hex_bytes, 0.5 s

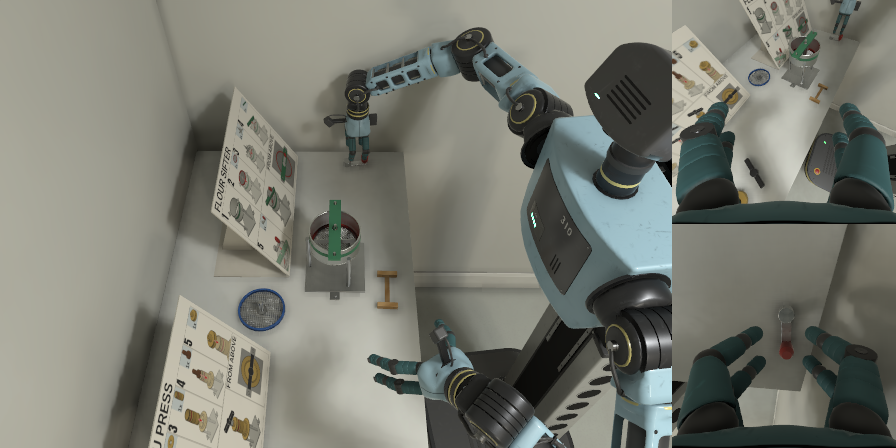R 53 1138 1143, 0 100 0, -12 0 99, 43, tips 19 -30 131, 19 30 131, -19 30 131, -19 -29 131. L 122 872 399, -41 61 68, 87 3 50, 112, tips 19 66 131, 19 -66 131, -19 -66 131, -19 66 131. Base. Camera 1203, 0 79 61, 100 1 0

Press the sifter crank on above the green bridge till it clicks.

7F880F9ED8017FD81D9C4800800800800800800800800800800800800800800800800800800000800800800800800800800800800800800800800800800
